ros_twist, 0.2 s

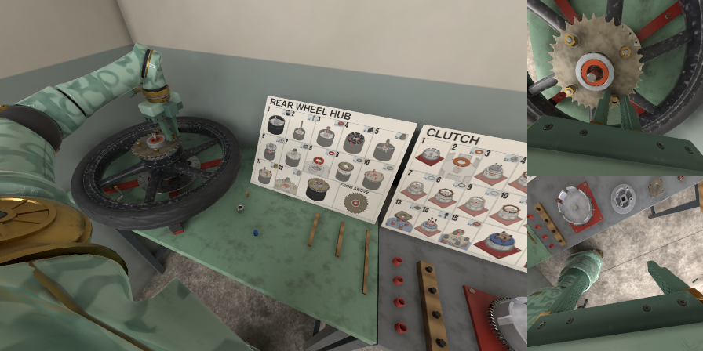R 314 -477 341, 1 1 -100, 1 -100 -1, 110. L 433 606 168, 0 1 -100, 99 15 0, 19. Base. Head 35 45. Camera 151 47 531, 58 41 -71, 57 -82 0

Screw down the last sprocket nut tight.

right_twist: {linear: {x: 0.000, y: 0.000, z: 0.000}, angular: {x: 0.00, y: 0.00, z: 0.00}}
right_gripper: {position: 0.110}
left_twist: {linear: {x: 0.000, y: -0.002, z: 0.000}, angular: {x: 0.00, y: 0.01, z: 2.25}}
left_gripper: {position: 0.019}
cmd_vel: {linear: {x: 0.000, y: 0.000}, angular: {z: 0.00}}
head: {pan: 0.00, tilt: 0.00}
